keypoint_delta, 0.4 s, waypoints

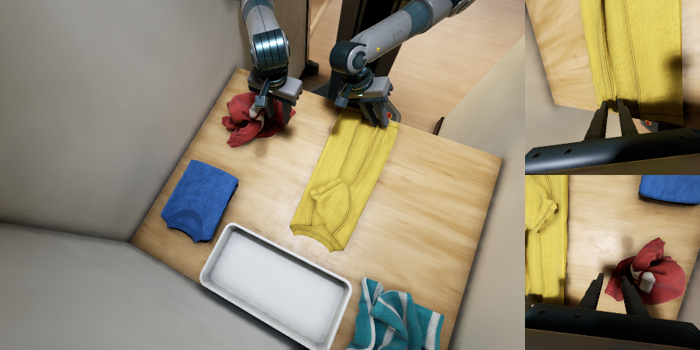R -40 715 430, 1 100 0, -89 1 45, 41. L 262 784 427, 48 85 -24, -76 53 38, 22. Camera 812, -12 94 33, 99 12 0

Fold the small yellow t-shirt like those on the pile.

R500500500 L503488499486507506502501498
